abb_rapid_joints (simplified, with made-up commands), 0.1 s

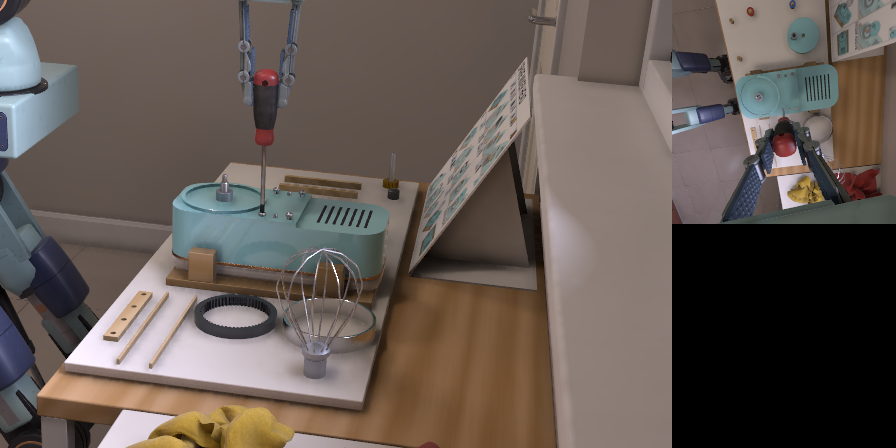R joints -10 18 -34 103 12 63 56, 459 -141 1023, 0 1 -100, 100 8 0, 31. Torso joints 329. Base. Camera 685 -1514 1366, -8 93 -35, 99 11 6
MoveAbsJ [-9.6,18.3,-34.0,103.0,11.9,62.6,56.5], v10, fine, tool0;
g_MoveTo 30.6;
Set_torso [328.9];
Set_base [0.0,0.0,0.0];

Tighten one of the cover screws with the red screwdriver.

MoveAbsJ [-12.0,18.7,-36.6,103.8,12.6,61.8,70.9], v150, fine, tool0;
g_MoveTo 21.6;
